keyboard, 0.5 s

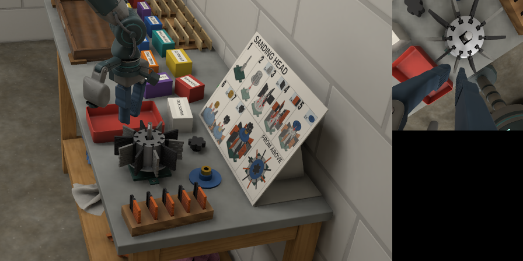R -109 867 1340, 0 100 -1, -59 -1 -81, 17. Camera 993, 5 55 83, 100 -8 0

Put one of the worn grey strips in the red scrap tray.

> d2 f48 w3
